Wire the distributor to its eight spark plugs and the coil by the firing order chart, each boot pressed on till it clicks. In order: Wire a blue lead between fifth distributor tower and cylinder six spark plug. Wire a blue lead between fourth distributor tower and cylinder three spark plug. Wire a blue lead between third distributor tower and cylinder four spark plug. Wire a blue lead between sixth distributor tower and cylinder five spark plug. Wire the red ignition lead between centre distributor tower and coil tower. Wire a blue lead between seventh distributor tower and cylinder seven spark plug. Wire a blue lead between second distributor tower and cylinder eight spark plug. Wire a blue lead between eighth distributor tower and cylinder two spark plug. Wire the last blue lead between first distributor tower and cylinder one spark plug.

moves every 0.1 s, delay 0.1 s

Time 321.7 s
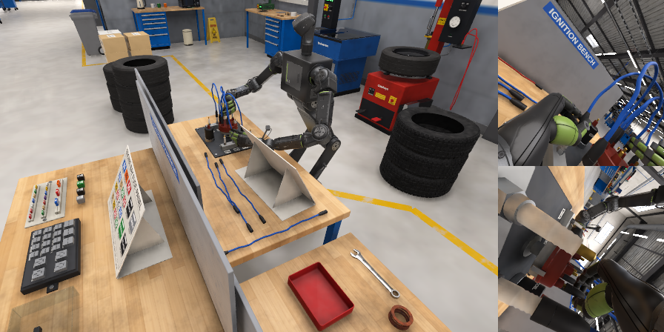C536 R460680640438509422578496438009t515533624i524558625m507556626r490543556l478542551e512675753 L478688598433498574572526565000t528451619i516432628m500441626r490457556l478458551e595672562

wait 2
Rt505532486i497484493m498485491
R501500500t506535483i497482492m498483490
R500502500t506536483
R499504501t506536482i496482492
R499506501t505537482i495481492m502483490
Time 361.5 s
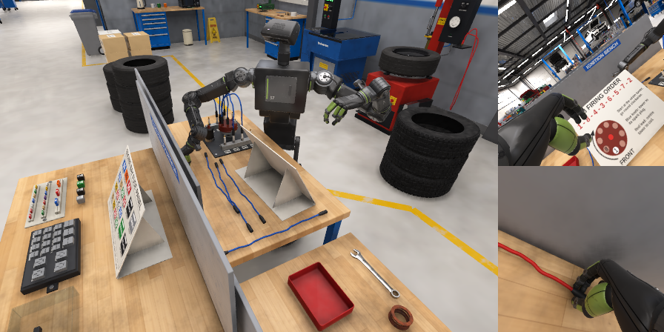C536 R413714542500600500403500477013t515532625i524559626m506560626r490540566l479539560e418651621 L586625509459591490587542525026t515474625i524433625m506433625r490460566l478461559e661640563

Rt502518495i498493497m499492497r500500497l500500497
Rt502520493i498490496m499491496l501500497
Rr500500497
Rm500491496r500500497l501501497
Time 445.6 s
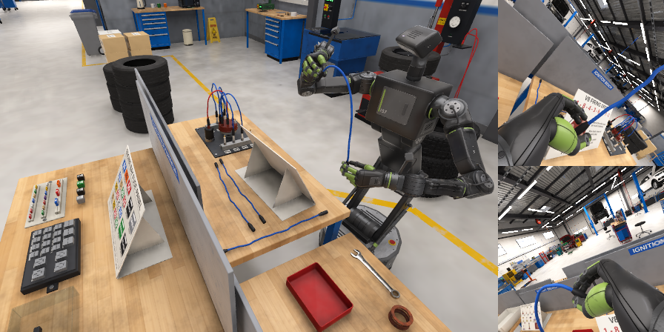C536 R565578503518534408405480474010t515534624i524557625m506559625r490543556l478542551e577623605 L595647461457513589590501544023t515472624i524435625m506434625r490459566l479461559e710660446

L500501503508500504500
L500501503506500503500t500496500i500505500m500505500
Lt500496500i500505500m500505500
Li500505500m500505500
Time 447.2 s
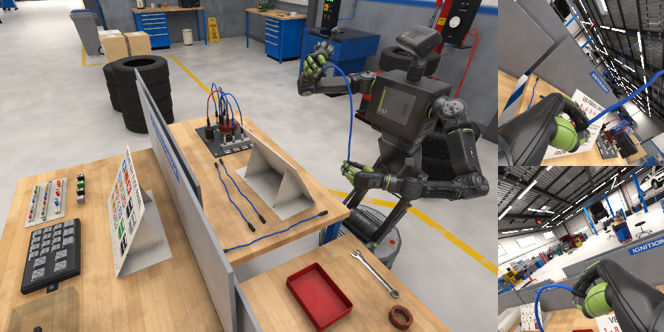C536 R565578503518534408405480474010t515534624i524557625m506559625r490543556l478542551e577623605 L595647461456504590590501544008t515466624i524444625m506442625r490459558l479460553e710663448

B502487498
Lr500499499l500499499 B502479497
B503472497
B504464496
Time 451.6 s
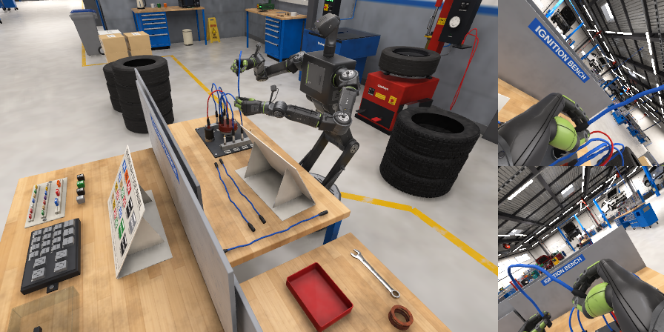C536 R485615638491523403402481505010t515533624i524557625m506559625r490543556l478542551e524652745 L488631581444504583583500556008t515466624i524444625m506442625r490458556l478458551e609646541

R495546515493511499500e532540505 L492550501500493499500
R492544510492513498500e533546491 L492554500500492499500
R489542507491514498500 L492552500500492500500
R487542505491516498500 L491548502500493500500
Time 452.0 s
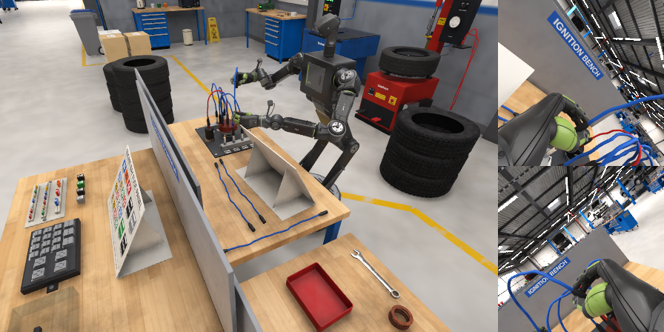C536 R482637645473512404404485525010t515533624i524557625m506559625r490543556l478542551e538669749 L483655581434504575575499566008t515466624i524444625m506442625r490458556l478458551e607661549

R486541504490517498500e542548462 L489541505500494500500
R486540503490516498500 L487532509501495500500
R486539501490515498500 L484524513500496500500
R486535498492514498500e536526452 L482515516
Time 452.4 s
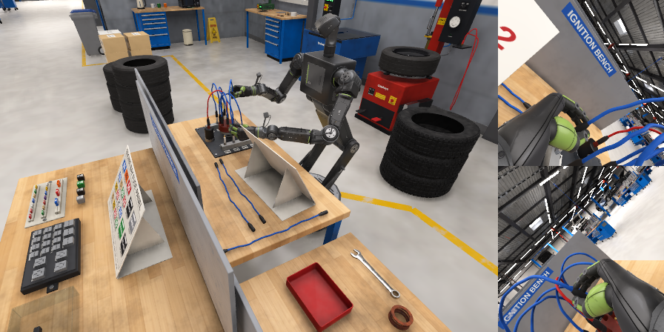C536 R476652647455501411411492545010t515533624i524557625m506559625r490543556l478542551e556689735 L478670582429503570570498571008t515466624i524444625m506442625r490458556l478458551e605673561

R487529496494512498500e527517455 L482508518500499499500
R488522494495508499500e518510463 L484502517
R491516494496505500500e511505471 L487500514
R494508495498503500500 L491499510t503482494i497510496
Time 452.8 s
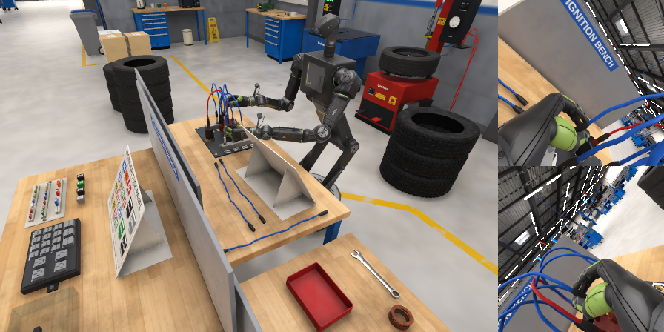C536 R469666645440493420420500560010t515533624i524557625m506559625r490543556l478542551e569697716 L469675590428504569569498572008t515466624i524444625m506442625r490458556l478458551e597676571

R497503495 L495498507
R498500497 L498498503
hold
hold
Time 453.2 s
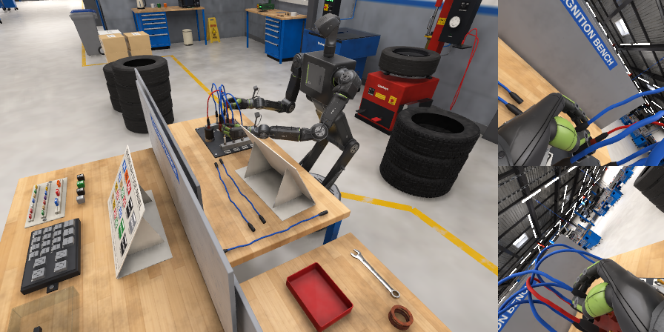C536 R467668644438493422421500562010t515533624i524557625m506559625r490543556l478542551e570697711 L467675592428504569569498572008t515466624i523443625m506442625r490458556l478458551e594676574

L501499501
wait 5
R502499499
hold
hold
hold
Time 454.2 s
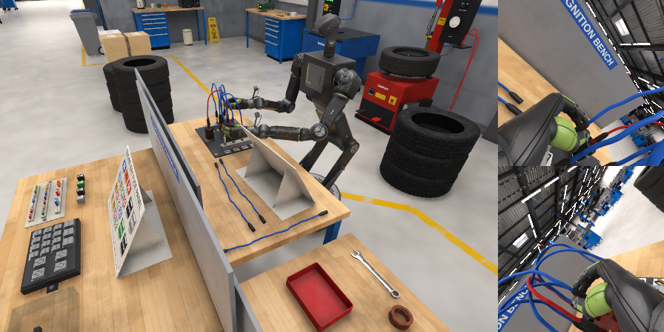C536 R467668643438493422421500562010t515533624i524557625m506559625r490543556l478542551e570697711 L467675592428504569569498572008t515466624i523443625m506442625r490458556l478458551e594676574

R502506501501500499500t503518494i497490496 L499504500500500504500
R502513501502500498500 L498509498501500508500
R502517500503500498500 L498512496501499508500t501482493
R502517500e505501500 L499511496501500507500
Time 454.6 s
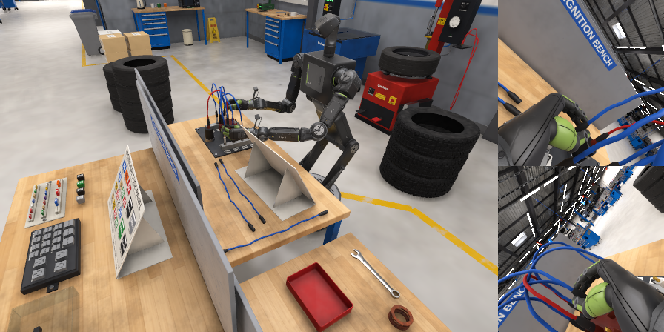C536 R468671644438495422421501562010t515533624i523557625m506559625r490543556l478542551e571698711 L466677592428500569569501572008t515466624i523443625m506442625r490458556l478458551e592674572

R502512501501500499500 L500507499
R501507501 L501503500
L501501502
hold
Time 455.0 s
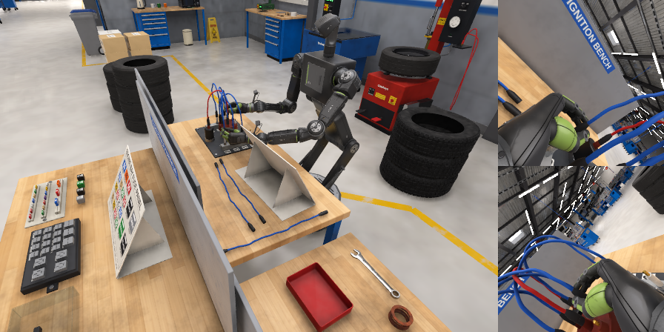C536 R468677644438497421421500562010t515533624i523557625m506559625r490543556l478542551e573698711 L465681590428494569569505572008t515466624i523443625m506442625r490458556l478458551e590671572

R501499500
hold
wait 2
R501500502501500502500 L501499500
R501501502502500504500 L500500500500500499500
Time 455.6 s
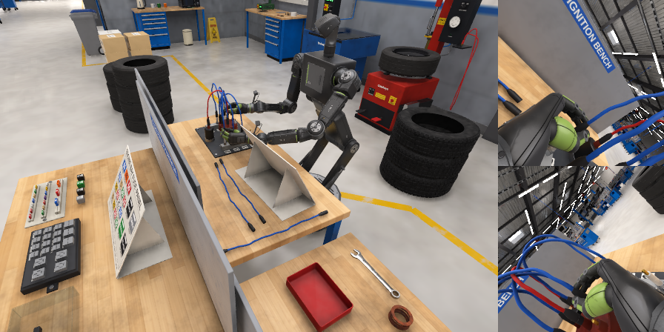C536 R468677644438498421421500562010t515533624i523557625m506559625r490543556l478542551e573698711 L465681591428495569569505572008t515466624i523443625m506442625r490458556l478458551e589671572

R501502501 L500501501
R501502500 L501501501
R501502500 L501502500
R501502500 L501503500
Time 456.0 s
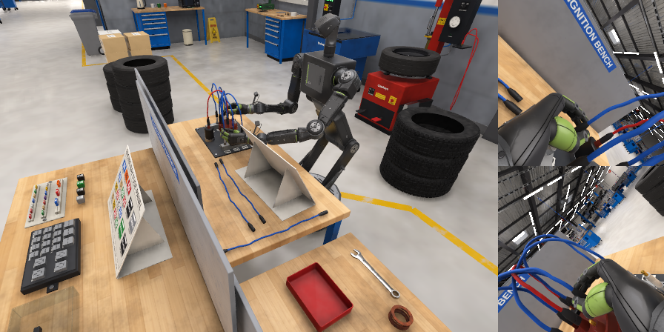C536 R468678644438497421421497562010t515533624i523557625m506559625r490543556l478542551e575698710 L465682591428495569569504572008t515466624i523443625m506442625r490458556l478458551e589671572

R501503501 L501502501
R501503501 L502502501
R501502500 L502502500
hold
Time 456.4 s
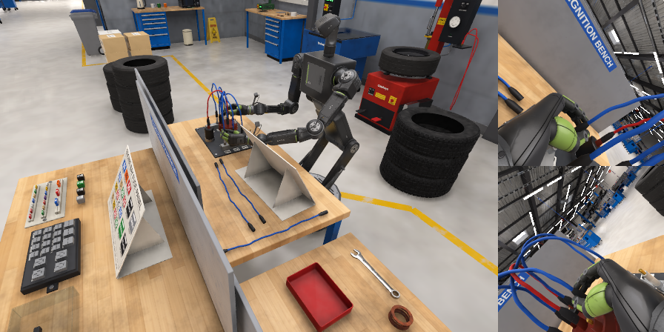C536 R468680644438496421421497562010t515533624i523557625m506559625r490543556l478542551e576698709 L465683591428495569569504572008t515466623i523443625m506442625r490458556l478458551e589671573

hold
R500502500t502522492i499488495m500491496
R500502500500500499500t504533485i497482492m500485493
R500502500t504536483i497481491m499484492
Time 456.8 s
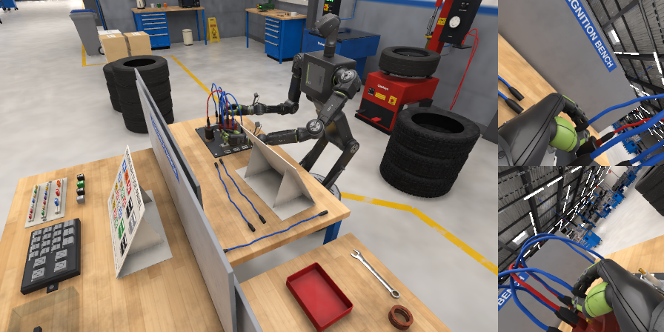C536 R468680644438496421421496562010t515533624i523557625m506559625r490543556l478542551e576698709 L465683591428495569569504572008t515466623i523443625m506442625r490458556l478458551e588671573

R500502500t504536482i497480490m499483491
R501505500i496480491
R501507500t504538480i495482492m498482490
R501508499
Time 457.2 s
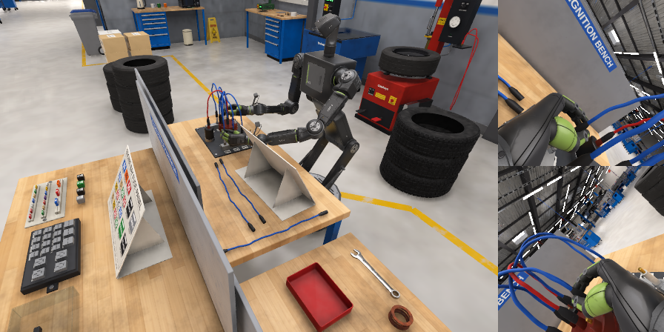C536 R468680644438496421421497562009t517533624i524557625m510558624r490543556l478542551e576699708 L465683591428495569569504572008t515466623i523443625m506442625r490458556l478458551e588671573

R501509499
R502512498e504500497
R503514498
R503515498
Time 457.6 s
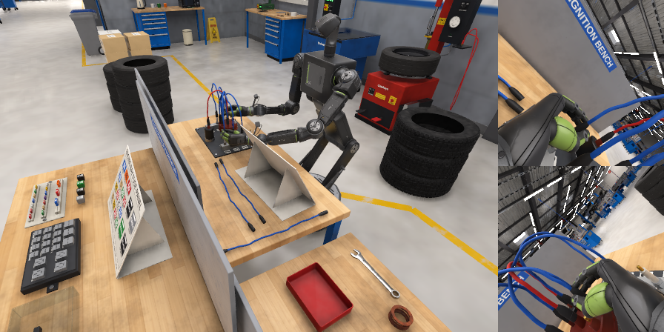C536 R468682644438496422422496562008t517535624i526557625m505559625r490543556l478542551e577699707 L465683591428495569569504572008t515466623i523443625m506442625r490458556l478458551e588671573

R503515498
Lt501483494m500510495
hold
hold
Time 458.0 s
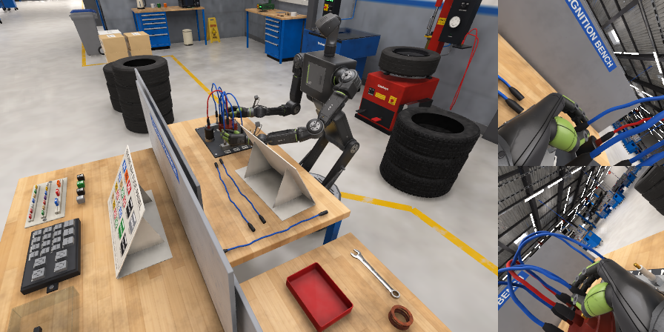C536 R468683644438495422422496562008t519536624i527559626m505560625r490543556l478542551e578699705 L465683591428495569569504572008t515466623i523443625m506441625r490458556l478458551e588670573

R501510498t500519493i496489497m500490496 L500503499500500499500t503473489i498514494m499514492
R501508498t499500500i500499500m500499500 L500504498501499498500t504466484i497518492m498518490
R501505499t500498500i500502500m500502500 Lt504465483i496519492
R500501499t498496500i500503499m500503499 L501504499500500499500
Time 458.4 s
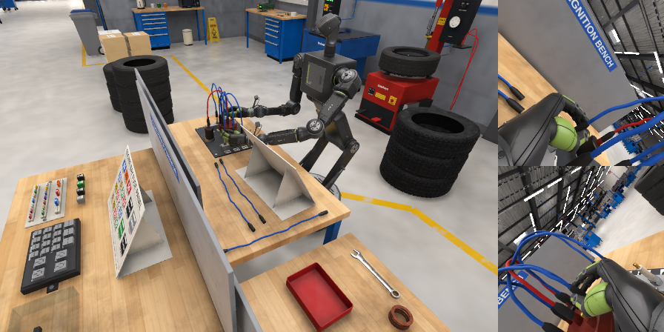C536 R468683644438495422422496562010t521535624i528560626m505561626r490543556l478542551e578699706 L465684591427495569569503573007t516465623i525444625m508442625r490458556l478458551e588671573

R500496500t498492500i499508499m500508499r500499502l500499501 L502506499i496519491
R501493501t496492500i498507499m501507500r500496503l501497503 L503508500
R501494501t497495500i497504499m501503500r500499505l501498505 L503510502
Rt497499500i497500500r500499503 L503512502
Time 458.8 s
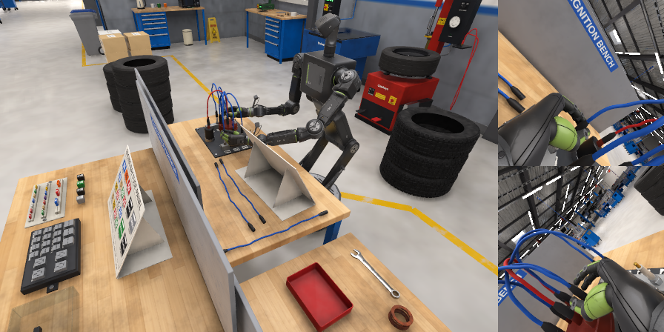C536 R468683643438497421421497562025t518528624i527568625m505568625r490541558l478540552e577699707 L465684590427495569568503573006t517464623i519443625m508442625r490458556l478458551e588671573

Rr500500502l500500502 L503514502
Rr500501504l500500502 L504516502
Ri500499500r500501504 L504518502t503466482
Ri500499500l500500502 L504520501
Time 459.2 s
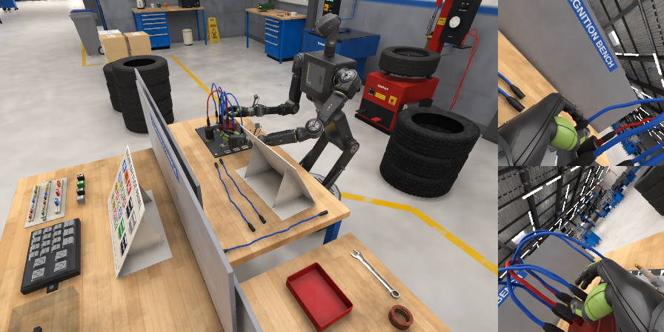C536 R468683643438497421421497562027t515526624i524568625m506568625r490541561l479539556e577698707 L465685591427494569568504573006t517463623i519443625m508442625r490458556l478458551e587671574

Rr500499502l500500502 L504519501
hold
Rl501500502 Lt500474486m497514493
hold
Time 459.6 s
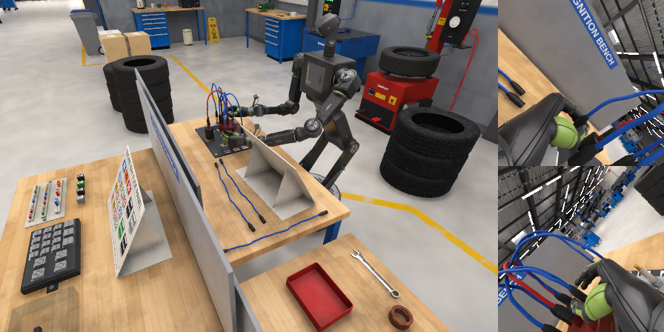C536 R468683644438497421422497562026t515526624i524567625m506568625r490541566l478539559e577698707 L464687593428494569569504572000t521456621i519446624m508446623r490458556l478458551e587671575

hold
hold
hold
R502499498
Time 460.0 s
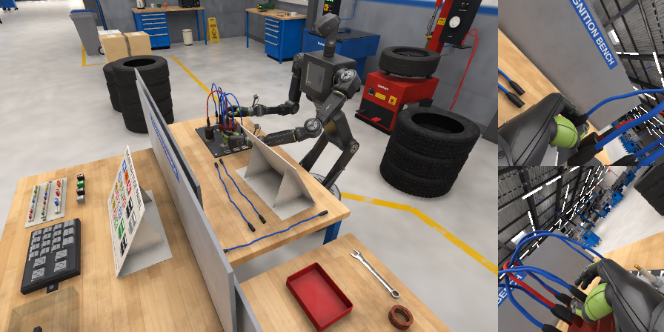C536 R468683644438497421422497562026t515526624i524567625m506568625r490540566l479539560e577698707 L464687593428494569569504572000t521455621i518444624m502448623r490458556l478458551e586671575

hold
hold
hold
L506509494t499487494i502511496m502507496
L505506494t500501500i500501500m500501500
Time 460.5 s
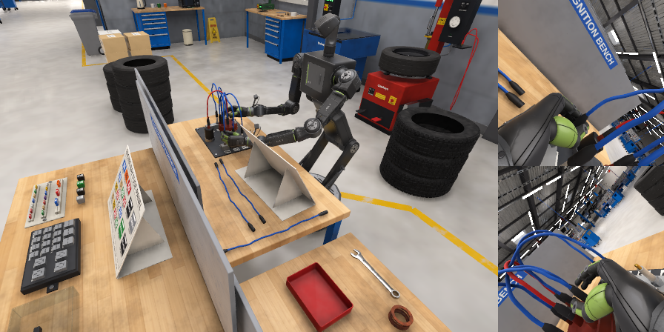C536 R468683644438497421422497562026t515526624i524567625m506568625r490540566l479539560e577699707 L464687593428494569569504572000t521455621i518444624m502448623r490458556l478458551e586671575

L504503493t500502500i499498500m499498500
L504501493t499503500i498497500m499496500
L503500494t497508501i500492500m500491500r500501502l500501501
L503499494t495511502i503490500m502490500r500501504l500500503
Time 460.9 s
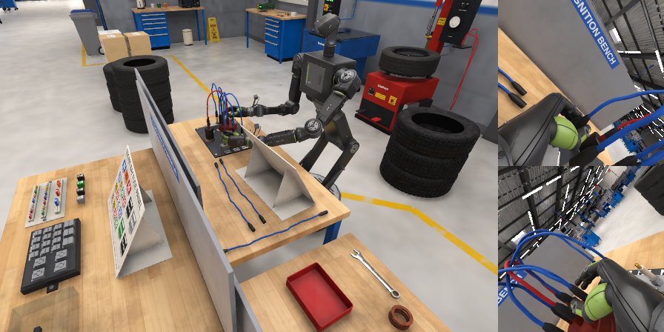C536 R468683643438497421421497562026t515526624i524567625m506568625r490540566l479539560e577699707 L464687592428496569569503572004t521461622i517441625m501443624r490458556l478458551e587671575

L503498495t493512502i505494500m504490500r500501503l500501503
L503496498t494510502m503495501r500501506l501502506
L502494500t497505501i503501501m503499501
L502493500t500500501r500501505l500500503
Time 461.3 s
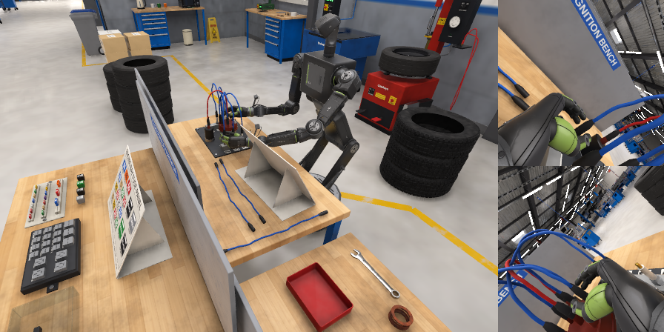C536 R468683643438497421421497562026t515526624i524567625m506568625r490540566l479539560e577699707 L465687590427496568568503573027t514475625i522433625m505432625r490459562l478460556e588671574

L503492499t501497500r500500502l500500502
L503491498
Lr500500501
hold
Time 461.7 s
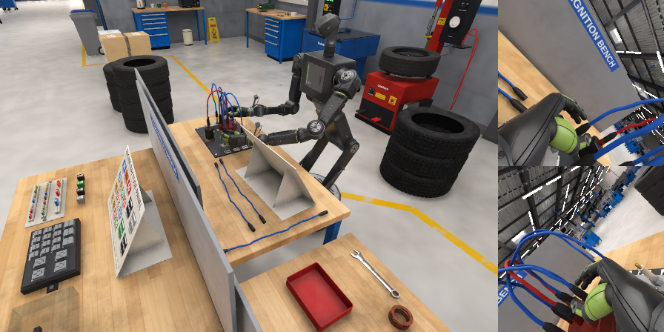C536 R468683643438497421421497562026t515526624i524567625m506568625r490540566l479539560e577699707 L465684590427496569569503573024t515473625i523434626m506433625r490460565l478461559e590671572

hold
L502496501t500494500i501506500m500505500
L503494501
L503496500t500494500i500507500m500505500
Lt500494500i500507500m500505500
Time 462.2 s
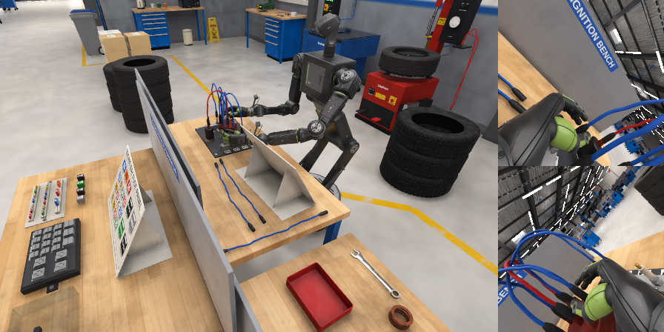C536 R468683643438497421421497562026t515526624i524567625m506568625r490540566l479539560e577699707 L466683590427496569569503573016t515469625i524438626m506437625r490460566l478461559e590671572

Lt500494500i500507500m500505500
Lt500498499i500504499m500501499
Lt501488497i498507498m500506498r500500499
Lt502480493i497510496m499509496r500500497l501500497
